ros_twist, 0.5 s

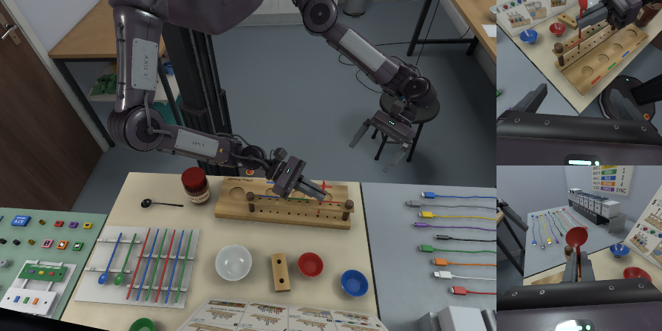R 480 -192 146, 96 10 -27, 10 -99 -1, 5. L 542 -8 157, -24 -66 -71, -94 34 0, 110. Base. Camera 623 -640 831, -41 49 -77, 82 57 -9

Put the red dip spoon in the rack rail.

right_twist: {linear: {x: 0.001, y: 0.001, z: -0.020}, angular: {x: 0.00, y: 0.00, z: 0.00}}
right_gripper: {position: 0.000}
left_twist: {linear: {x: 0.000, y: 0.000, z: 0.000}, angular: {x: 0.00, y: 0.00, z: 0.00}}
left_gripper: {position: 0.110}
cmd_vel: {linear: {x: 0.000, y: 0.000}, angular: {z: 0.000}}
